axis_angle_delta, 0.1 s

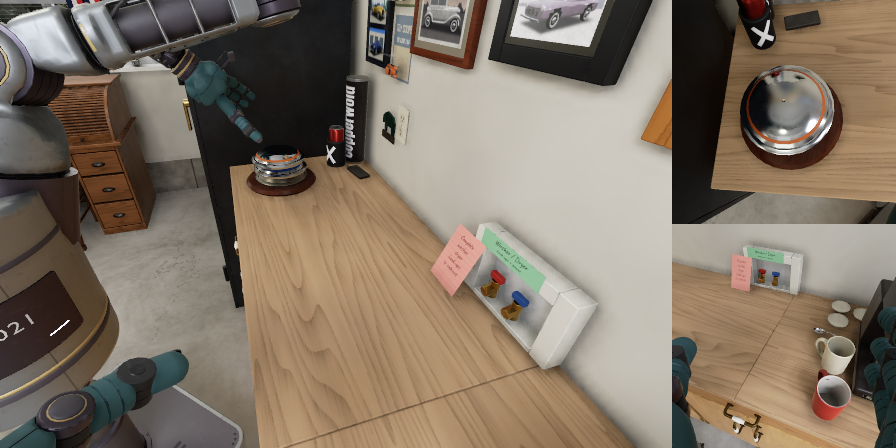R 703 -55 309, 40 84 -36, 91 -41 3, 202, tips 0 -119 232, 37 116 235, 0 116 235, -37 116 235. L 34 796 250, 39 56 -73, 73 -67 -12, 202, tips 0 143 215, 37 -142 219, 0 -142 218, -37 -146 216. Camera 831 -95 602, -39 73 -56, 88 47 1

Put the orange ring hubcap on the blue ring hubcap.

right position: 0.0 0.0 0.0
left position: -0.9 -1.2 0.9; rotation: -0.55 -0.43 -0.72 0.7; thumb: 0.0 0.6 -0.6; index: 0.0 -0.6 -0.4; middle: 0.0 -0.6 -0.3; ring: 0.0 -0.2 -0.1
